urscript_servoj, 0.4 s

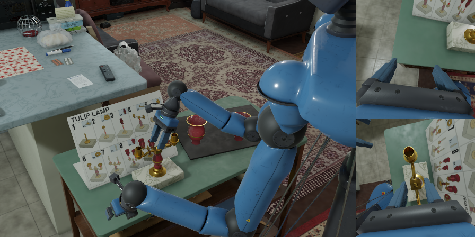R joints -19 29 91 18 -102 139, 590 42 905, 17 37 -91, 92 -40 1, 45. L joints 25 5 106 27 -88 133, 533 327 819, 51 -27 -82, -45 -89 2, 94. Torso joints 618. Base. Camera -124 999 1783, 46 -71 -54, -84 -55 0
servoj([-0.3264, 0.4998, 1.5863, 0.3212, -1.7756, 2.4240]) # right
rq_move(133) # right
servoj([0.4344, 0.0841, 1.8557, 0.4670, -1.5416, 2.3242]) # left
rq_move(0) # left
set_torso([0.618])
set_base([0.000, 0.000, 0.0000])

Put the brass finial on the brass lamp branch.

servoj([-0.2278, 0.5169, 1.7249, 0.3219, -1.8784, 2.2575]) # right
servoj([0.4334, 0.0841, 1.8563, 0.4661, -1.5416, 2.3252]) # left
set_base([0.000, 0.000, -0.0002])
